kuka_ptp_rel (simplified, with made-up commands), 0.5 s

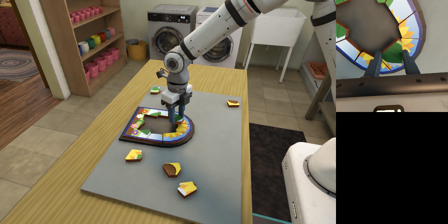R joints 11 28 106 1 46 16, 563 -72 67, 0 0 -100, -46 -89 0, 41. Torso joints 492. Camera 423 511 539, 23 -77 -60, -96 -28 -1

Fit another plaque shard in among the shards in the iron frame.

PTP_REL {A1 -2.51, A2 4.95, A3 -9.00, A4 0.33, A5 4.05, A6 -43.53}
GRIP(37.1)
